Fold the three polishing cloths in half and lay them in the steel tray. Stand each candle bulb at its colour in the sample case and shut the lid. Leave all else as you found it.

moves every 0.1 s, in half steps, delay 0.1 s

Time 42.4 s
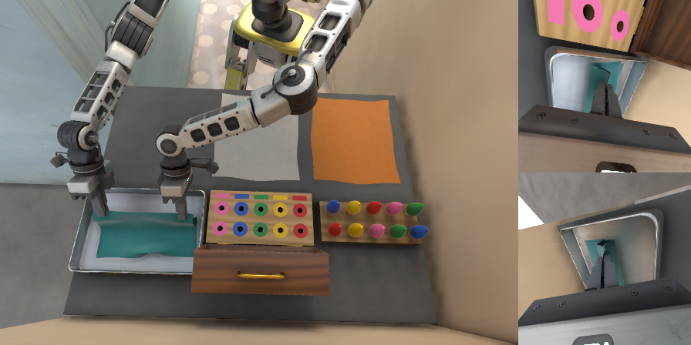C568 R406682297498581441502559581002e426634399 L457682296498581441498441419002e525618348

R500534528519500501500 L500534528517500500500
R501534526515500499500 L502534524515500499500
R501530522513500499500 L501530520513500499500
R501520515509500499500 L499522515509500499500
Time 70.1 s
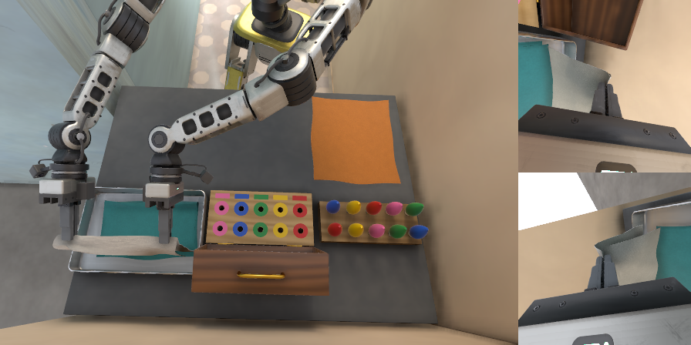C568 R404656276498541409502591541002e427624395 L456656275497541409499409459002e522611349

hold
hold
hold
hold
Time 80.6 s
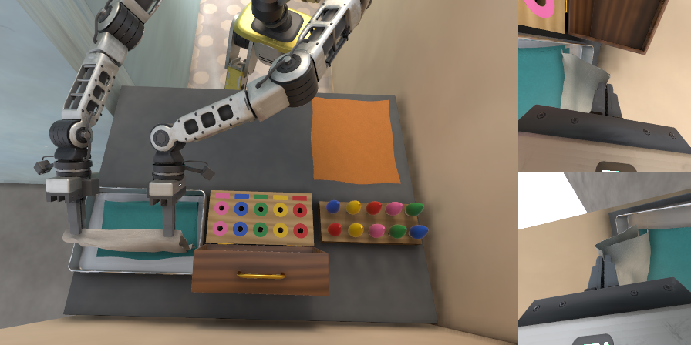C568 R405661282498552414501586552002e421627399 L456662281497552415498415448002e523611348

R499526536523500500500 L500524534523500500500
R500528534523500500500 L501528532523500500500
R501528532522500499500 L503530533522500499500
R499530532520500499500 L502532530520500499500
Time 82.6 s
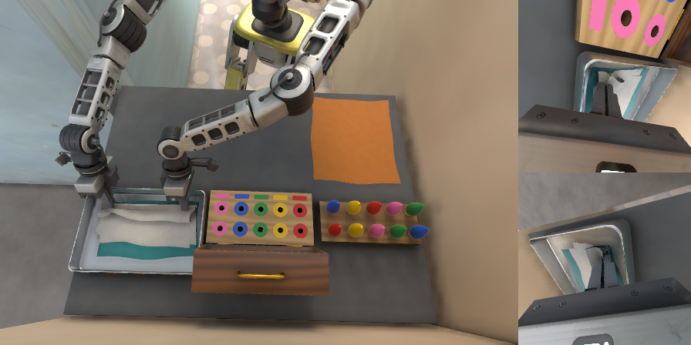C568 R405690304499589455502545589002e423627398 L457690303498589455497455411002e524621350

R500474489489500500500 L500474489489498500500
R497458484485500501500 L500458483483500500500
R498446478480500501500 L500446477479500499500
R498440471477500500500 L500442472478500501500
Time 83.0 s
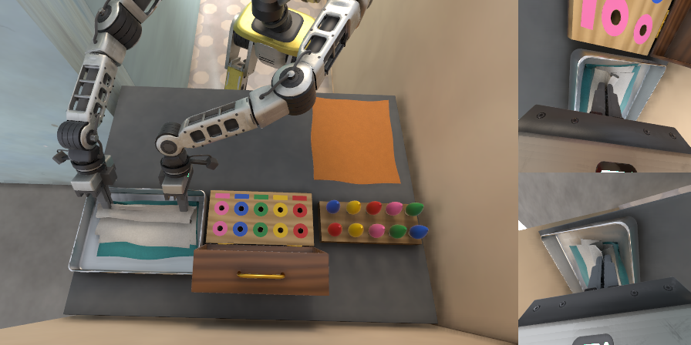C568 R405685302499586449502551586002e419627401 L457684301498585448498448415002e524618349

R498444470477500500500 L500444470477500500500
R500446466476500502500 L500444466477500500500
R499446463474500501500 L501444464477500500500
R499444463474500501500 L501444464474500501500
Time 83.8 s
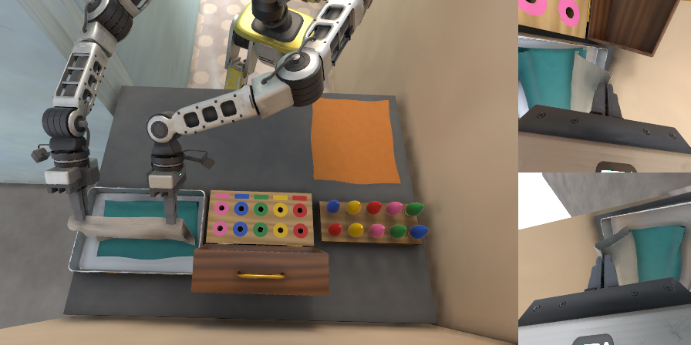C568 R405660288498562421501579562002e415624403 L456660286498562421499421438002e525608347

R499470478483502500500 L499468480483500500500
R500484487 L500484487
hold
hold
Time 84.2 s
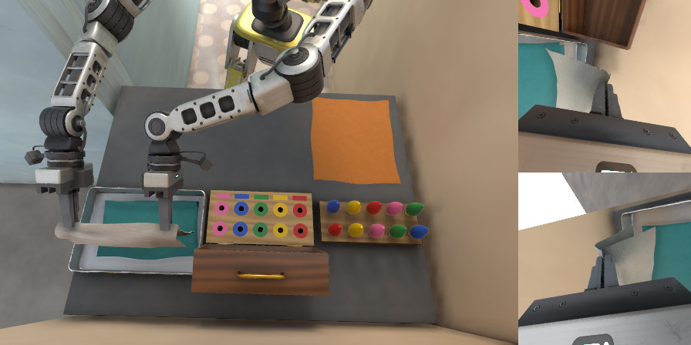C568 R405653283498552414502586552002e416624402 L456653282498552414498414448002e525606347

hold
hold
hold
hold
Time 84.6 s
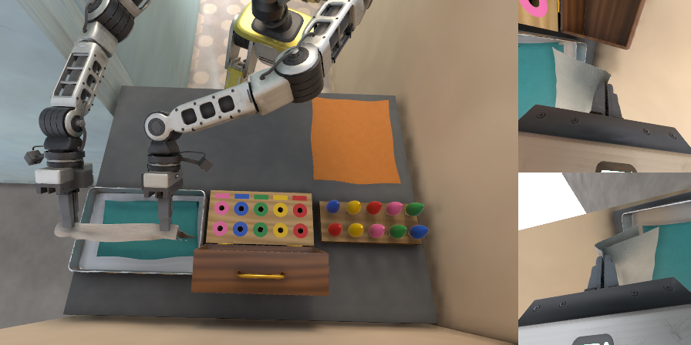C568 R405653283498552414502586552002e416624402 L456653282498552414498414448002e525606347

R497500503 L499500502
R493500506 L494500504 B501500504
R490500511500502500500 L491500507500502500500 B501500509
R488500510 L491500507 B502500513
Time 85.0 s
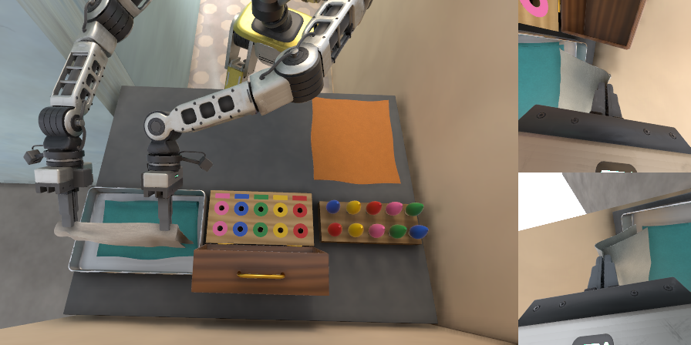C568 R405653283498552414501586552002e416624402 L456653282498552414499414448002e524606347

R484500515500504500500 L486500510500502500500 B503500516
R478500520 L478500513500504500500 B503500518
R475502523500504500500 L475502516500506500500 B503500518
R474498524498506499500 L473498516498504499500 B502500515
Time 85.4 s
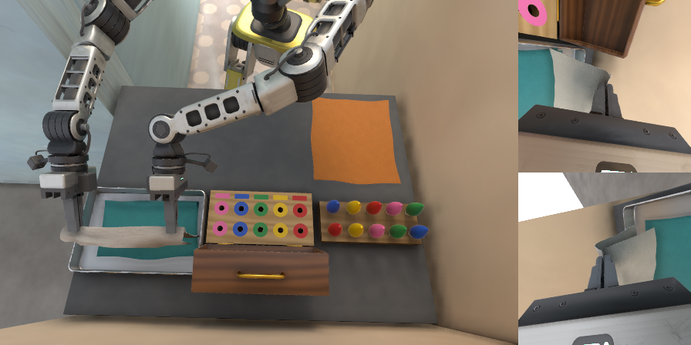C568 R408653281500552415500585552002e413625400 L460653280500552415500415448002e527606348

R472498524499506502500 L472500513498504499500 B502500512
R472500519500506500500 L474500512500504500500 B501500507
R475500516e487510517 L478500509500504500500
R477500515500504500500 L478500507500504500500
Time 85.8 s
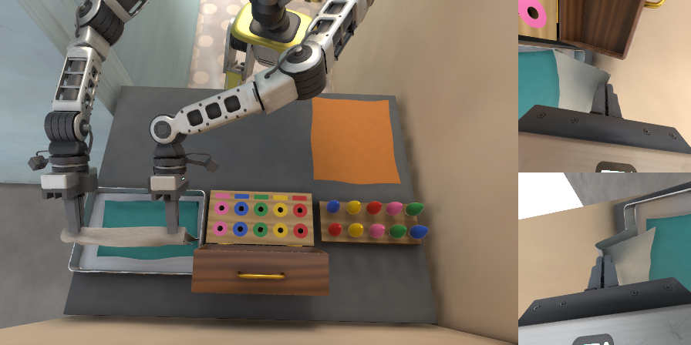C568 R408653281500552414500586552002e409625400 L460653280500552414500414448002e526607350

R481500510 L483500506
R490500505 L490500503500502500500
L497500501
hold
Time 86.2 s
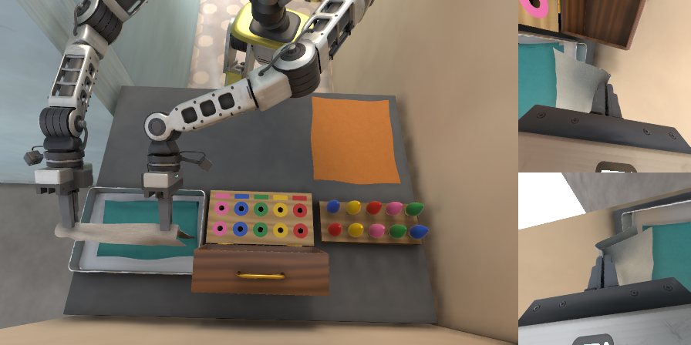C568 R405653283498552415501585552002e408627402 L456653282498552414499414448002e524607351

hold
hold
R500500500 L500500500
hold
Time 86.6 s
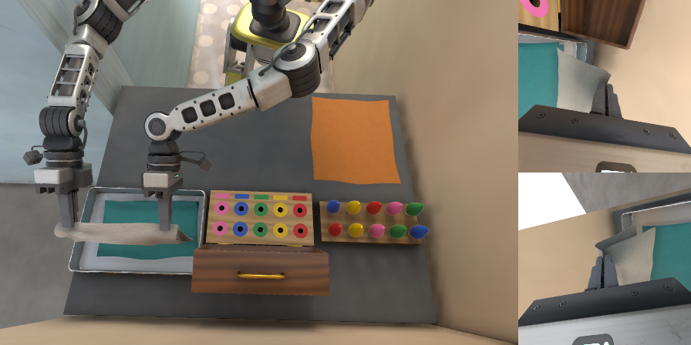C568 R405653283498552415501585552002e408627402 L456653282498552415498414448002e524607351

hold
hold
hold
hold
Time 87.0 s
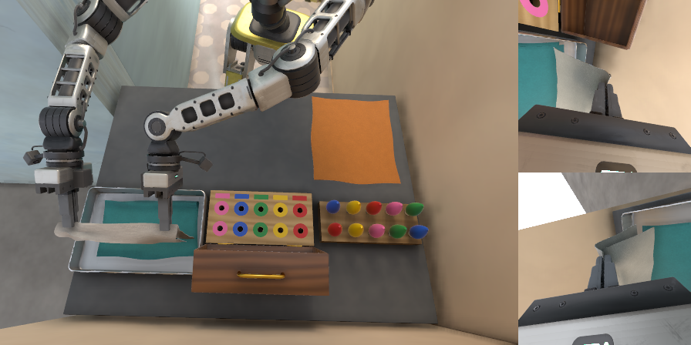C568 R405653283498552415501585552002e407627402 L456653282498552414498414448002e524607351

hold
hold
hold
hold
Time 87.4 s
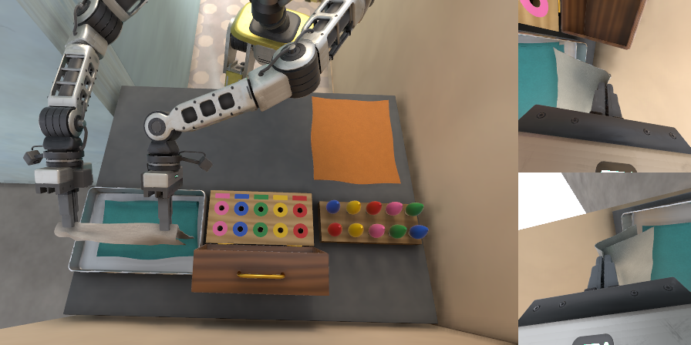C568 R405653283498552415501585552002e407627402 L456653282498552415498414448002e524607351

hold
hold
hold
Re504508500
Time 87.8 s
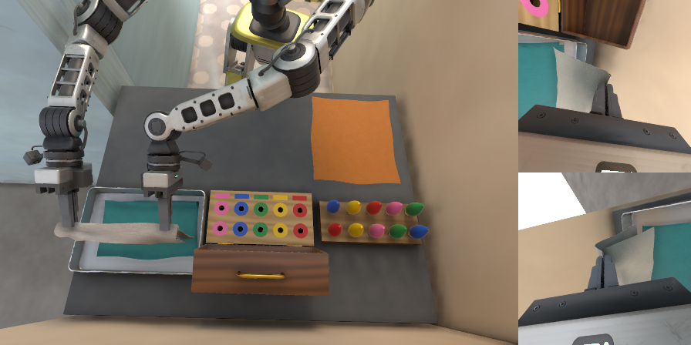C568 R405653283498552415501585552002e407627402 L456653282498552415498414448002e524607351

Re511522498
Re516528497
Re518530496
Re519528494
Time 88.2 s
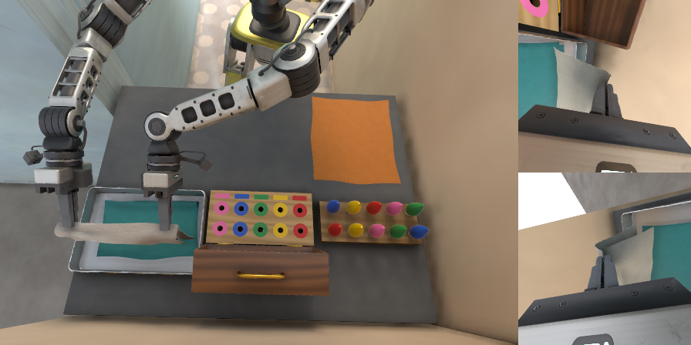C568 R405653283498552415501585552002e410630402 L456653282498552415498414448002e524607351

Re521526495
Re524526494
Re524524492
hold
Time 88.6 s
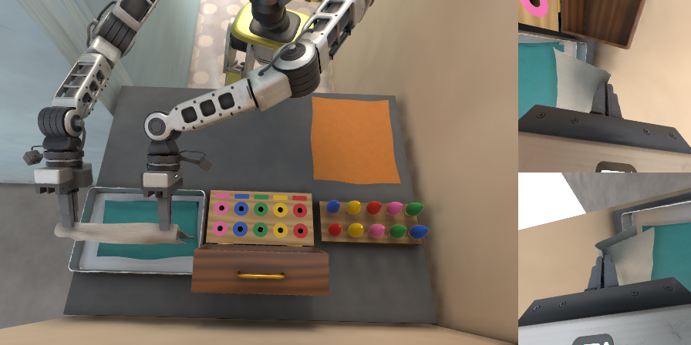C568 R405653283498552415501585552002e414636401 L456653282498552414498414448002e524607351

Re510508497
hold
hold
hold
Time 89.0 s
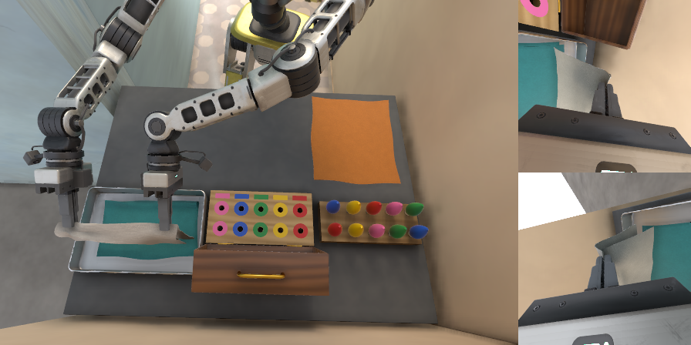C568 R405653283498552415501585552002e417638400 L456653282498552415498414448002e524607351

hold
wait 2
R499500491498500499500 L502500490498500499500
R501500481496500500500 L501500479496500500500
R503500469493500502500 L500502470493500502500
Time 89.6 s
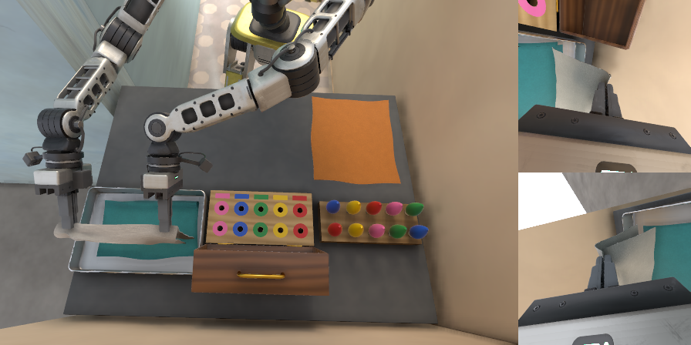C568 R405653282498551414501586551002e417638400 L456653280498551414498414449002e523607351

R502502465489500500500 L500502466489500500500
R500504466489500500500 L501504468489500500500
R500508472489500500500 L502508473489500500500
R500512477492502499500 L500512477492500499500
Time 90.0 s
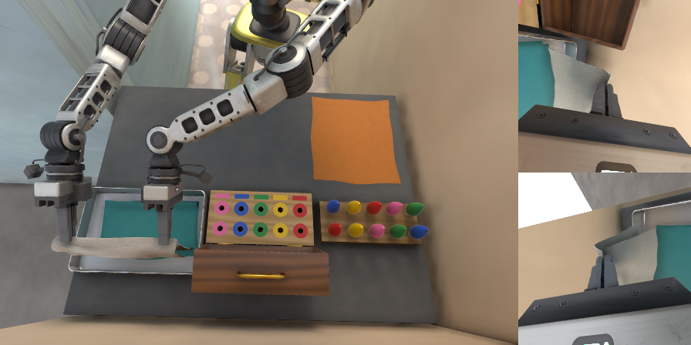C568 R405654275499545411501589545002e421634395 L456654274498545411499411455002e521611353

R498520482494502500500 L500522483494500500500
R500526489 L500528489
R501532496 L500530496
R500526500 L499526502
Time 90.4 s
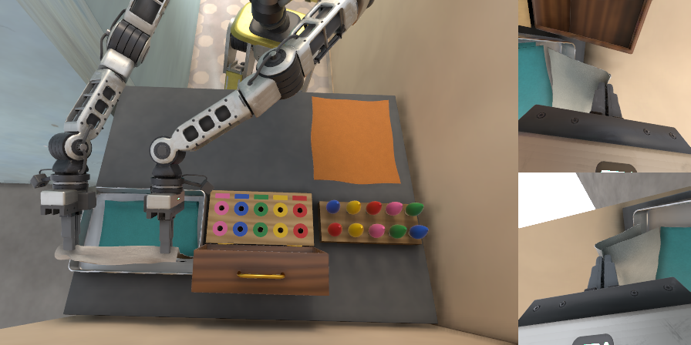C568 R405659272498542409501591542002e426632391 L456659270498542409499409458002e517616357

R499520502502500501500 L500518504503500499500
L501510503
R499502502
hold
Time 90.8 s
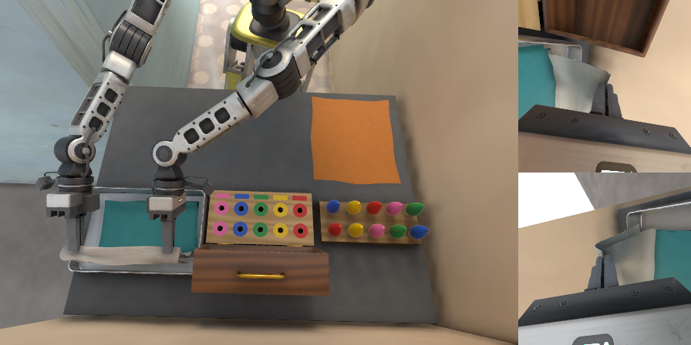C568 R405662272498543410501590543002e427632390 L456662271498543410498410457002e515619359

L500500500
hold
hold
hold
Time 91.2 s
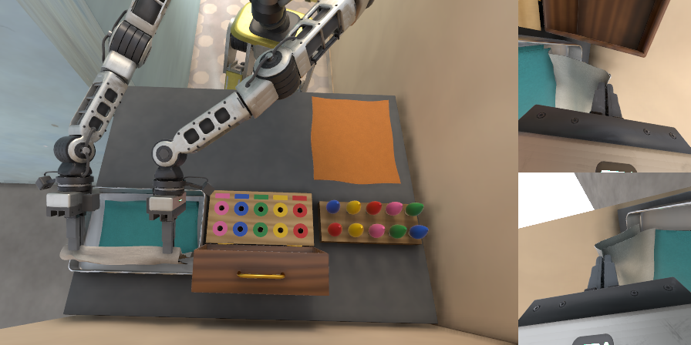C568 R405662272498543410501590543002e427632391 L456662271498543410498410457002e515619359

hold
hold
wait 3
R500502506504500500500 L500502506504500501500
R501504515509500499500 L501504515508500501500
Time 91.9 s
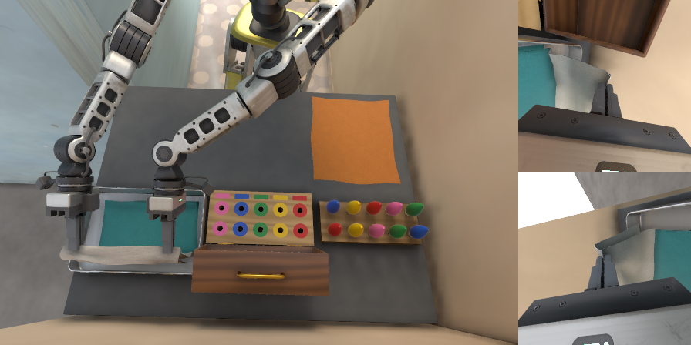C568 R405662272498543410501590543002e427632391 L456662271498543410498410457002e515619359

R502508524515500499500 L502508524515500499500
R499514532520500499500 L501512532520500499500
R499516536522500499500 L500516534522500499500
R499522536522500499500 L502520535522500499500
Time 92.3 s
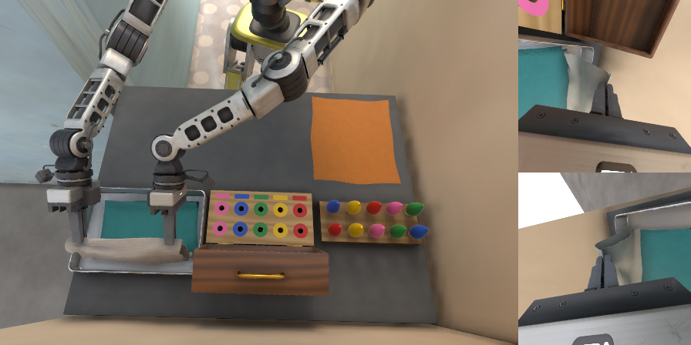C568 R405664278498554416502584554002e423635394 L456664277497554416498416446002e519616355

R500526534522500499500 L502526535522500499500
R500530534522500499500 L502530535522500499500
R500532534521500501500 L502534535522498499500
R500534534522500499500 L500534534522500499500
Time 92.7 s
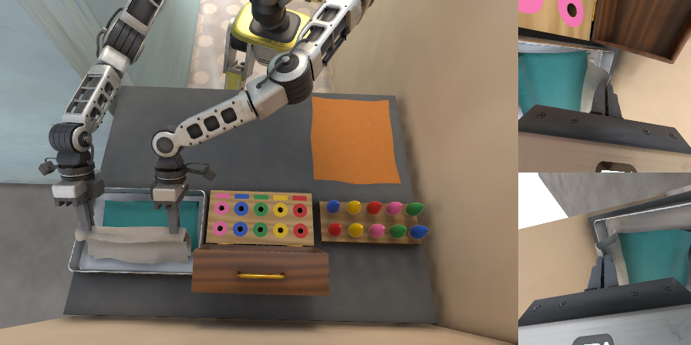C568 R405670286498567425502575567002e420637397 L456670284497566425498425434002e522615353

R501532532520500499500 L501532532520500499500
R502532530519500501500 L503532531518500498500
R500532530519500501500 L502534530520500499500
R500532530519500501500 L500534528520500499500
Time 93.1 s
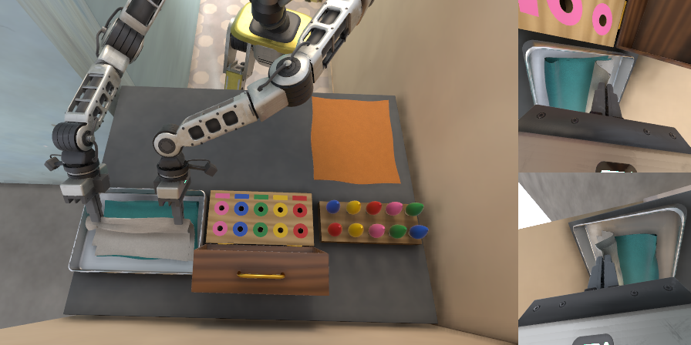C568 R406677293498577436502564577002e418638399 L457677291498577436498436424002e522617353

R499534532517500500500 L502532530517500500500
R501534532518500498500 L502532530517500500500
R502532530518500498500 L502532530518498498500
R500528530517500500500e506508500 L502530530518500498500
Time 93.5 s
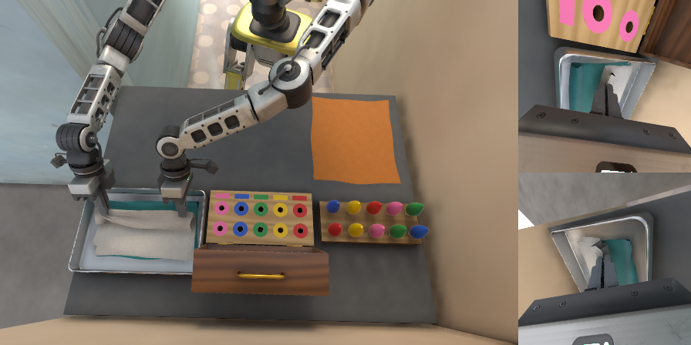C568 R406684299499585447502553585002e418639400 L457684298498585447497447415002e523619353

R499524525515500501500e506508500 L501524526515500501500
R500518517510500502500 L502516518510500502500
L501510509
R499502504
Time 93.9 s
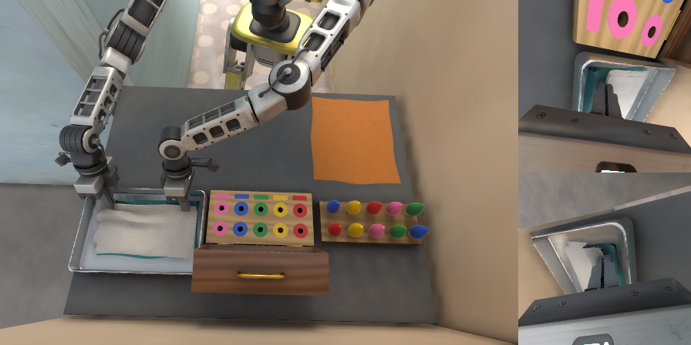C568 R406689304499589455502545589002e418640400 L457689303498589455497455411002e523622354

R499500502 L500500500501500498500
hold
hold
R500500500501500498514 L500500500500500500514
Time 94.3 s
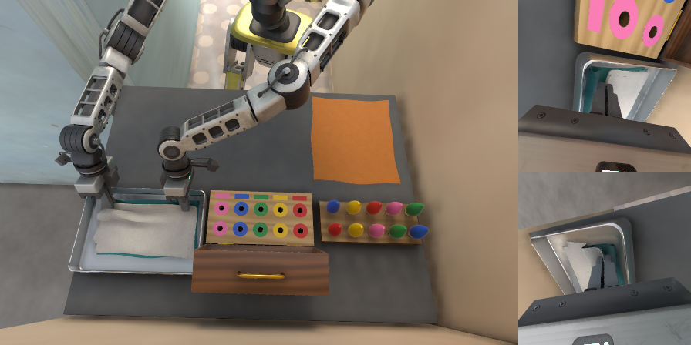C568 R406689304499589455502545589002e418640400 L457689303499589455497455411002e522622354

hold
hold
hold
hold
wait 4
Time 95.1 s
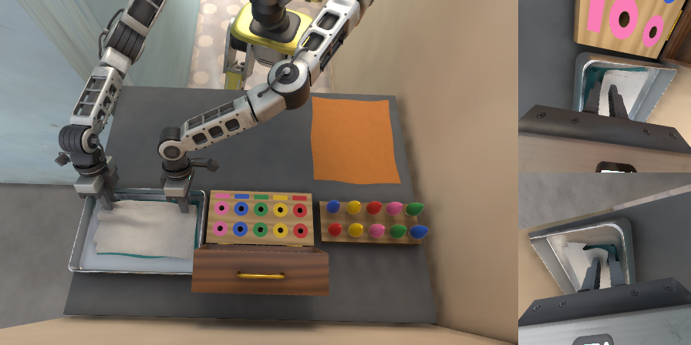C568 R406689304500589455502545589016e418640400 L457689303499589455497455411016e522622354

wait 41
L501500503
R501498503 L501498503
R500496504 L500496504
R499490508 L500488506
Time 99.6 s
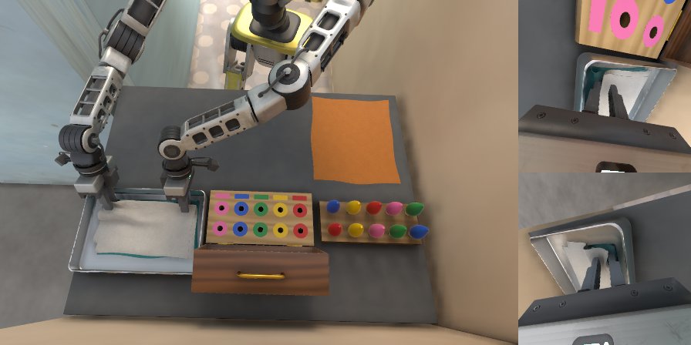C568 R406689304500589455502545589016e418640400 L457689303499589455497455411016e522622354

R498482510502500501500 L501480509500500500503
R500472511504500501500 L501472509504500500503
R501462509508500501506 L500464511508500501503
R500454511511500500500 L500456511511500500500
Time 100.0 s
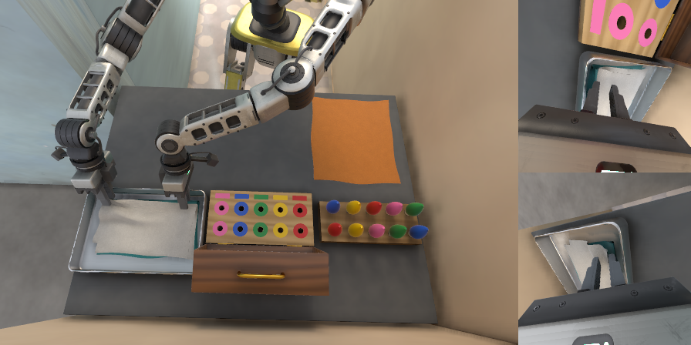C568 R406684307499590457502543590019e416640402 L457684305499590457497457410022e524619353

R500450511513500499504 L500452511513500499504
R504458512513500499500 L504456512515500499500
R509468510513500500500 L509466510513500500500
R509482505508500501500 L506484507508500501500
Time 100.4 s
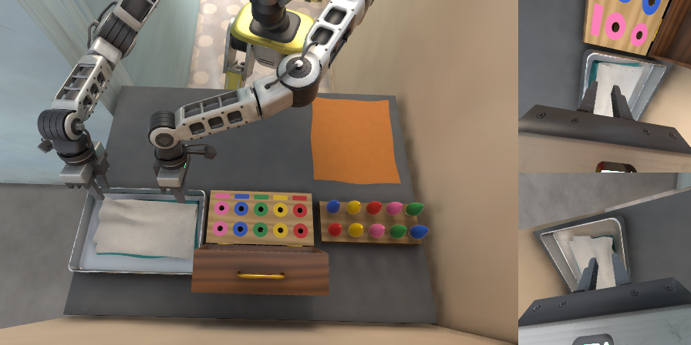C568 R406675309500594465502535594026e415634399 L458675308499594466497466406026e525614351

hold
L500500500
L500500500
R501500498500500500497 L503500499500500500503
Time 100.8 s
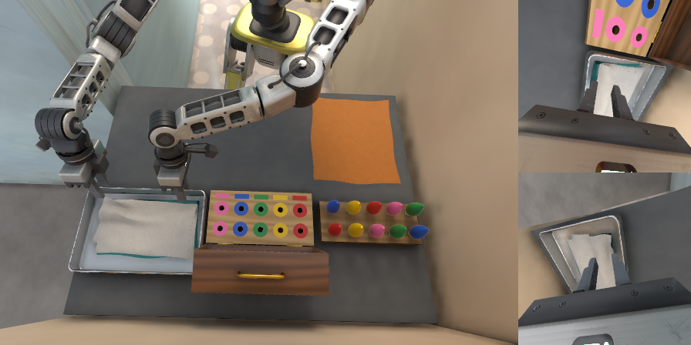C568 R407673309499595468502532595026e415632398 L458673308499595468497468405026e527613350

R507500494 L512496496503506499500
R515498488498500499497 L524492492505514498503
R524496481496500500500 L541486487508522496500
R530494477496500500496 L553482483510526495504
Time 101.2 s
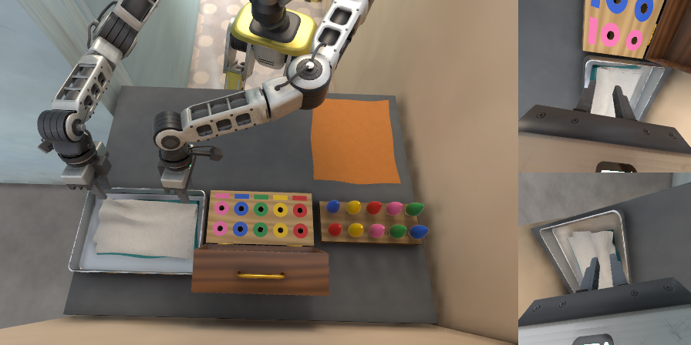C568 R409673308500594467502533594020e416632397 L462672307498596471490470405032e530612348

R533494474496500500500 L558480481513528494500
R532494471494500500497 L558480481513530494504
R532494471494500500500 L558480483511532493500
R533494474494500500496 L559480484511530493505
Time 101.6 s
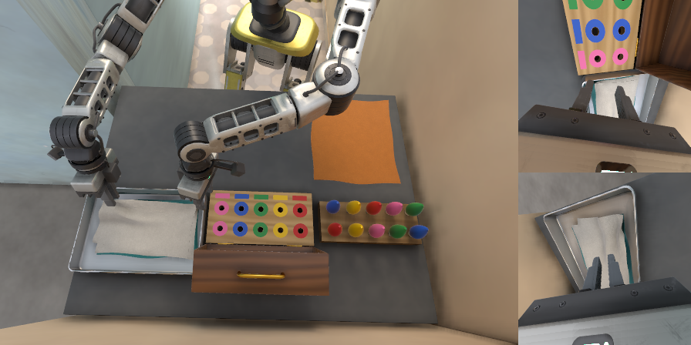C568 R416672302499593463502537593013e420631394 L475668303496598480468479407040e541610343

R535496475496500500500 L558480483512530496500
R533496474496500500500 L558480481512530496504
R534494472494500500500 L560480482513530494500
R533494474494500500492 L560480482513530494504
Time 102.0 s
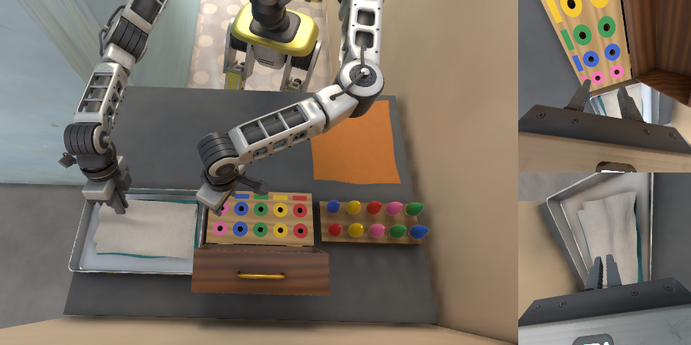C568 R424671296499592460502540592008e425629390 L488663299496599489447489416049e551608341

R531494473494500500500 L558480481511530493500
R531494473496500500500 L558480483511528493500
R527494480496500500500 L545484487510524495500
R518496485 L534488489507518498500
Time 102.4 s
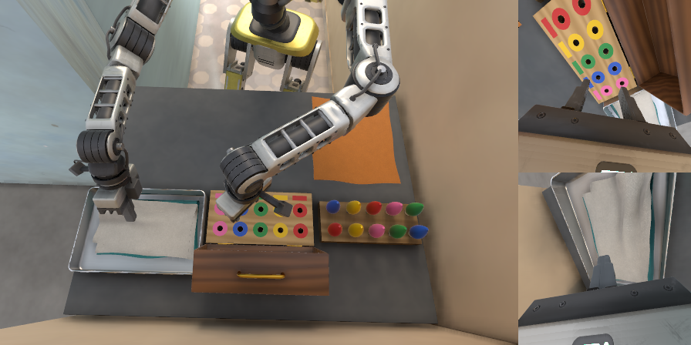C568 R431669290499590456502544590000e431627387 L500659295499600498430498429053e557606340

R509500493 L517494495
R503500497 L507498498501502498503
hold
hold
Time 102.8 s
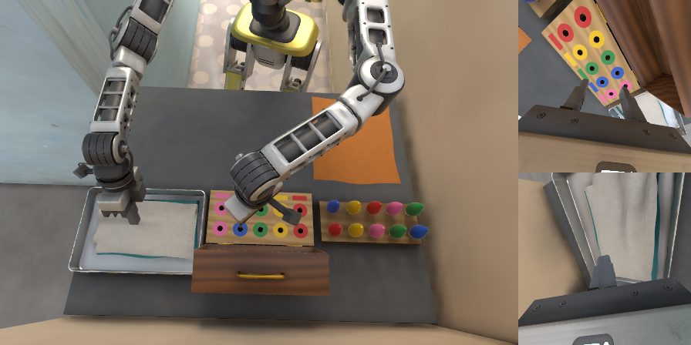C568 R432669289499590455502545590000e433626385 L503658294500600501426500433056e559605340

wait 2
R497500501
B500500502
R495500502 L503500499 B500500504
R495500502500502500500 L507500498500498500500 B500500506
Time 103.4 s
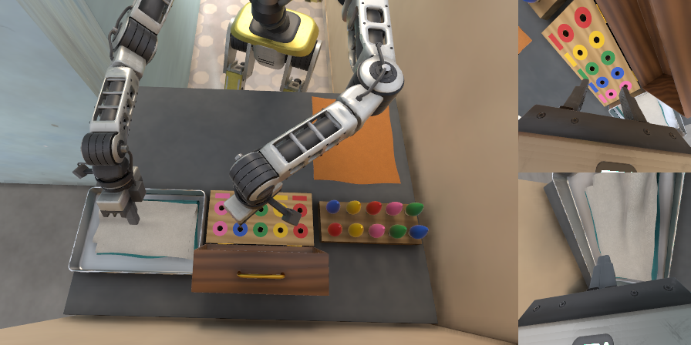C568 R432669289499589455502545589000e433626385 L504658294500600500426500433056e559605340

R492500505 L509500499 B500500507
R489500507500502500500 L508500501 B500500509
R484500509500502500500e491512507 L508500501500498500500 B500500511
R481500510500504500500 L509500499 B500500513
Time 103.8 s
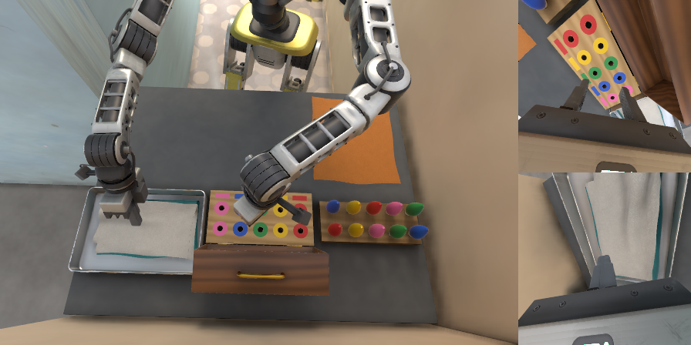C568 R434669288500589455501545589000e433627385 L508658294500600500428500431056e563605341

R477502511500504500500 L509500499 B500500514
R472500513500506500500 L508500501500498500500 B500500515
R470500517500506500500 L508500501 B500500517
R468500518500506500500 L508500501 B500500519
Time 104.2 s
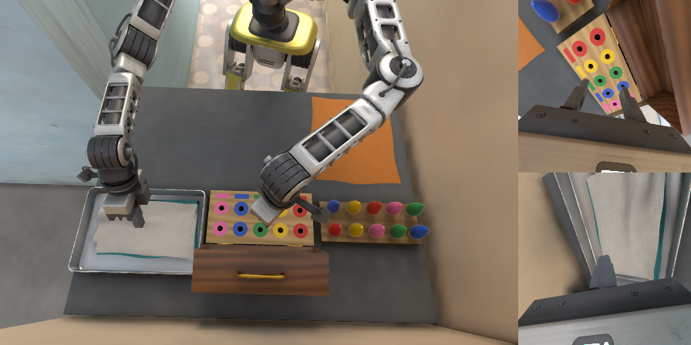C568 R436669287500589455500545589000e432629383 L517658294500600500432500427056e569605343

R466500517500506500500 L506500500 B500500520
R461500518500506500500 L506500500500498500500 B500500520
R458502521500508500500 L504500500 B500500521
R456500522500508500500 L504500500 B500500522
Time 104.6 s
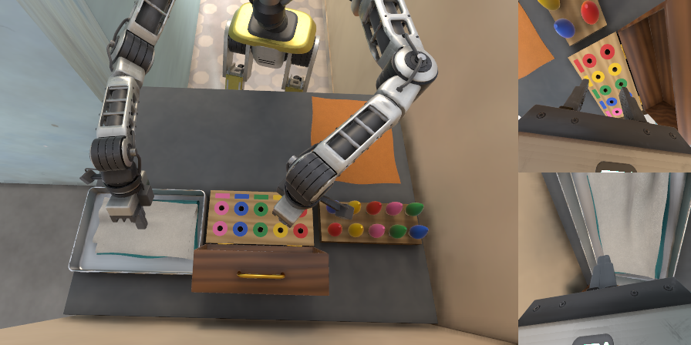C568 R437669286501589455499545589000e429632382 L527658294500600500437500422056e576605347

R456500522500508500500 L504500500 B500500523
R455500524500508500500 L506500502 B500500524
R452500525500510500500e470516523 L504500501500498500500 B500500524
R448500525500510500500e472516524 B500500524
